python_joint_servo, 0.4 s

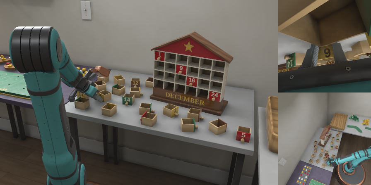R joints -36 -18 142 -52 37 84, 481 176 21, 64 -12 -76, 18 98 0, 30. Base. Camera -515 -685 671, 77 47 -43, 52 -85 1
arm.servo_j([-0.634, -0.310, 2.476, -0.907, 0.652, 1.473])
arm.gripper.move(0.030)
base.move(0.000, 0.000, 0.000)

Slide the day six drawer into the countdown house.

arm.servo_j([-0.633, -0.306, 2.477, -0.912, 0.648, 1.479])
